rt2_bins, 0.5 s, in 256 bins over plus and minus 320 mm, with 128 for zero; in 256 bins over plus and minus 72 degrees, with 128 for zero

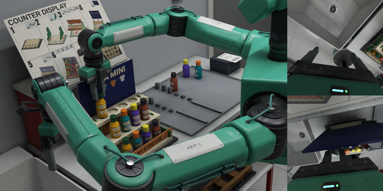R 674 -30 246, -1 1 -100, -43 -91 0, 22. L 617 345 259, 0 0 -100, 0 -100 0, 110. Base. Camera 35 1181 939, 32 -83 -46, -94 -32 -8

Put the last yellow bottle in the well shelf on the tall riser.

0 128 128 123 128 129 129 252 128 128 128 128 128 128 0 128 128 128
